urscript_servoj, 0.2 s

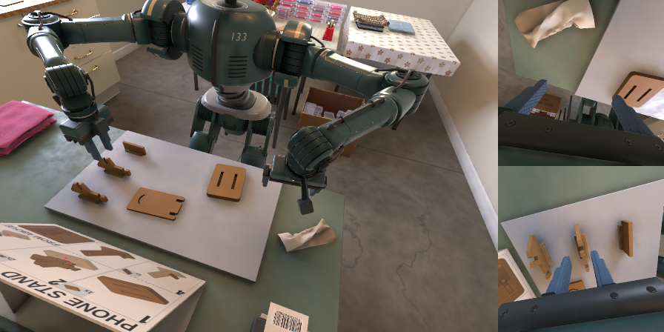R joints 92 51 -91 107 -89 89 -33, 443 -217 924, 0 1 -100, -100 1 0, 34. L joints 103 58 -105 98 111 -100 -134, 399 302 949, -35 -4 -94, 12 -99 0, 110. Torso joints 353. Base. Camera 803 278 1418, -67 -14 -73, -29 95 9
servoj([1.6023, 0.8912, -1.5967, 1.8740, -1.5451, 1.5583, -0.5803]) # right
rq_move(177) # right
servoj([1.8042, 1.0206, -1.8287, 1.7178, 1.9396, -1.7442, -2.3302]) # left
rq_move(0) # left
set_torso([0.353])
set_base([0.000, 0.000, 0.0000])

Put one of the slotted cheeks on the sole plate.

servoj([1.5457, 0.8936, -1.6237, 1.8861, -1.6126, 1.4999, -0.5682]) # right
